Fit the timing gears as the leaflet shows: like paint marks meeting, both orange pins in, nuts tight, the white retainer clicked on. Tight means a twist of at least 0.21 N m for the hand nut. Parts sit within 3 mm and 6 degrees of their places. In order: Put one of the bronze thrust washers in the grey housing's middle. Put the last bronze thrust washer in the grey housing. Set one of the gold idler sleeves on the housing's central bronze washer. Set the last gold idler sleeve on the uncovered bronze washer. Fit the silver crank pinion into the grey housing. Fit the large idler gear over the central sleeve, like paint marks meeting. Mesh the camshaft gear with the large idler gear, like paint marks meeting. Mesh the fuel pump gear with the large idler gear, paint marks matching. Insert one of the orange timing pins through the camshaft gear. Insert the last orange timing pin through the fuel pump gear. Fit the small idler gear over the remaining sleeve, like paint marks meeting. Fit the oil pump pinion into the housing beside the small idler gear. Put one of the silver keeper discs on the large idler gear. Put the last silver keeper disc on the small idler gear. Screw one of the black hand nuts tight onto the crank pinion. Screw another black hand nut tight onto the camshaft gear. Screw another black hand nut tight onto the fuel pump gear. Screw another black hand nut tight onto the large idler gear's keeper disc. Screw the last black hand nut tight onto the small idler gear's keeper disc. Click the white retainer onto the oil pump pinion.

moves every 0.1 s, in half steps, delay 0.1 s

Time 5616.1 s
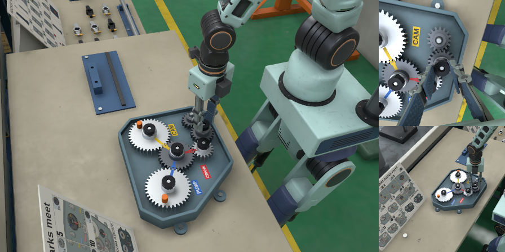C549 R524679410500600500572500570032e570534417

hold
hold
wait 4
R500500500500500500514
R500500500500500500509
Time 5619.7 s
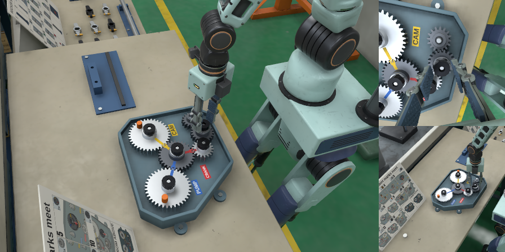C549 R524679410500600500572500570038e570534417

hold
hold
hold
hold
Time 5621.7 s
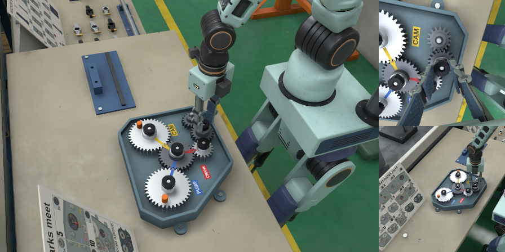C549 R524679410500600500572500570032e570534417

hold
hold
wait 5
R500500500500500500515
R500500500500500500509
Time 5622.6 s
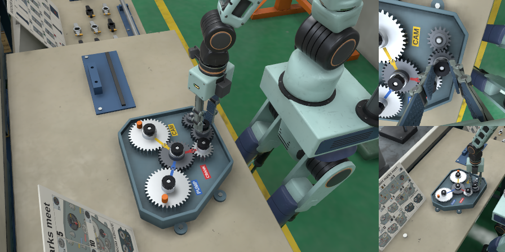C549 R524679410500600500572500570031e570534417

hold
hold
hold
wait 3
R500500500500500500478
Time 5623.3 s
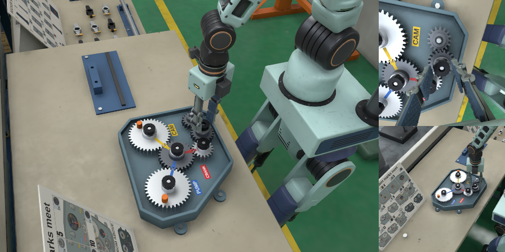C549 R524679410500600500572500570041e570534417

hold
hold
hold
hold
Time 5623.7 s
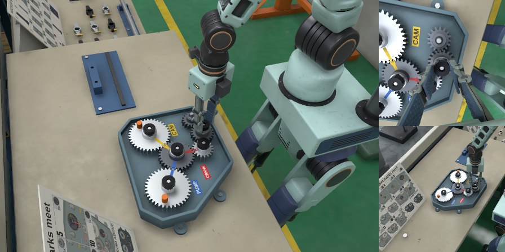C549 R524679410500600500572500570032e570534417

hold
hold
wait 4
R500500500500500500514
R500500500500500500509
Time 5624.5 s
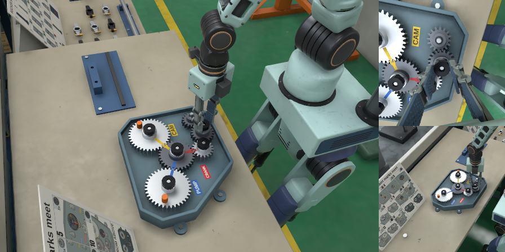C549 R524679410500600500572500570031e570534417

hold
hold
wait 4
R500500500500500500478
hold
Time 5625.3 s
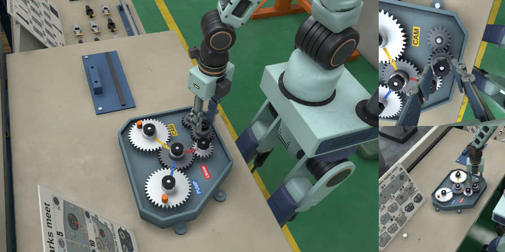C549 R524679410500600500572500570041e570534417

hold
hold
hold
hold
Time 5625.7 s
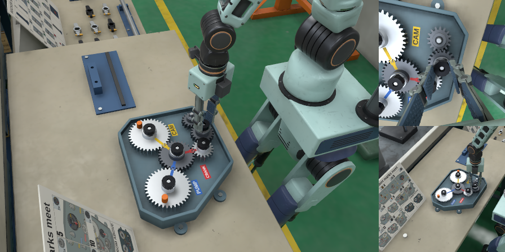C549 R524679410500600500572500570032e570534417

hold
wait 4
R500500500500500500515
R500500500500500500509
hold
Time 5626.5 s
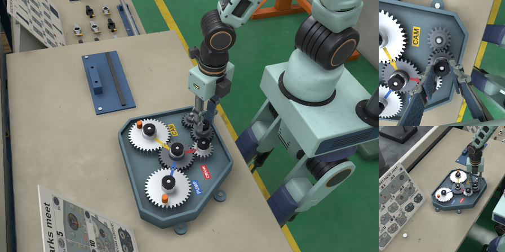C549 R524679410500600500572500570032e570534417

hold
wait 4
R500500500500500500478
hold
hold
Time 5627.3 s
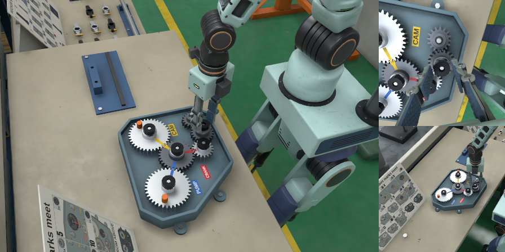C549 R524679410500600500572500570041e570534417

hold
hold
hold
hold
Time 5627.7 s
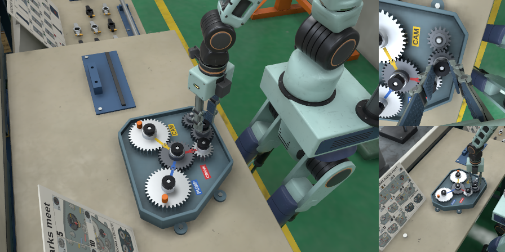C549 R524679410500600500572500570032e570534417

hold
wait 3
R500500500500500500515
R500500500500500500509
hold
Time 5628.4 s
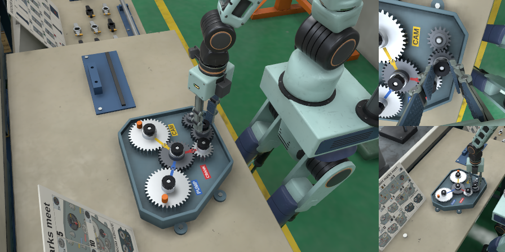C549 R524679410500600500572500570037e570534417

hold
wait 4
R500500500500500500478
hold
hold
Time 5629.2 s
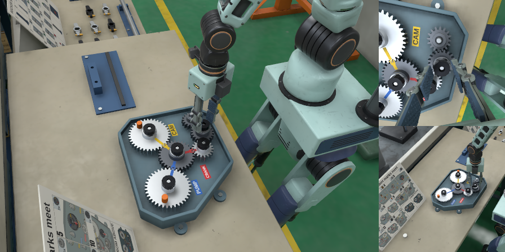C549 R524679410500600500572500570039e570534417

hold
hold
hold
hold
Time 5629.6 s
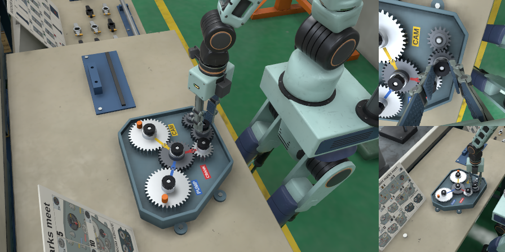C549 R524679410500600500572500570031e570534417

hold
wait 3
R500500500500500500514
R500500500500500500509
hold
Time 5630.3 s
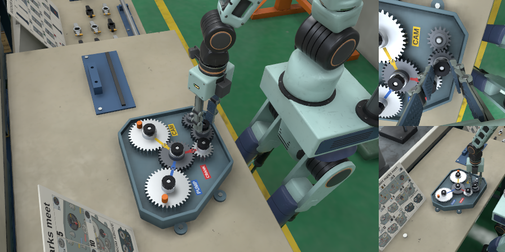C549 R524679410500600500572500570039e570534417

hold
hold
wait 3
R500500500500500500478
hold
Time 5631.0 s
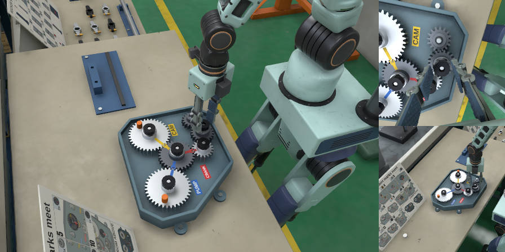C549 R524679410500600500572500570040e570534417

hold
hold
hold
hold
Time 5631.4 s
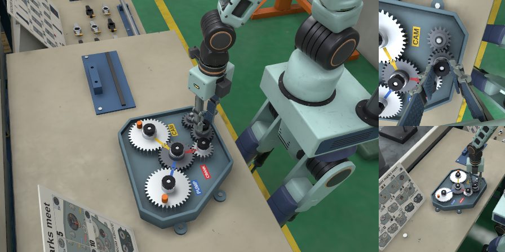C549 R524679410500600500572500570032e570534417

hold
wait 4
R500500500500500500514
R500500500500500500509
hold
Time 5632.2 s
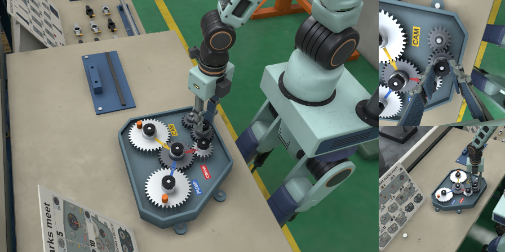C549 R524679410500600500572500570033e570534417

hold
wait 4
R500500500500500500478
hold
hold
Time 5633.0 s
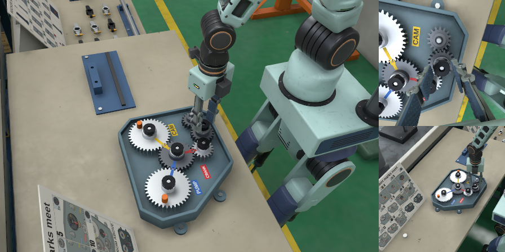C549 R524679410500600500572500570037e570534417

hold
hold
hold
hold
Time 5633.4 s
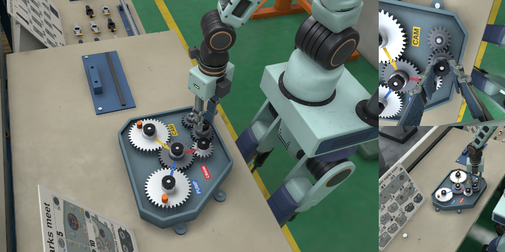C549 R524679410500600500572500570031e570534417

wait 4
R500500500500500500514
R500500500500500500509
hold
hold
